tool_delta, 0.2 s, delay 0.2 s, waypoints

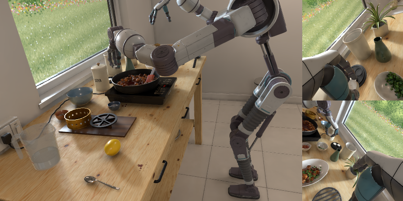R 55 247 1961, 1 100 1, -96 1 -29, 119, tips 21 -14 152, 30 130 154, 6 130 155. L -278 446 1549, 1 100 0, 59 -1 -81, 29, tips 21 -32 153, 31 -79 154, 5 -83 155. Base. Camera 1461, -4 43 90, 100 10 0

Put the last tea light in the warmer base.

R500500500500500500500t500500500i500500500m500500500 L507394573501499485486t501488497i499507498m500505499 B499499500
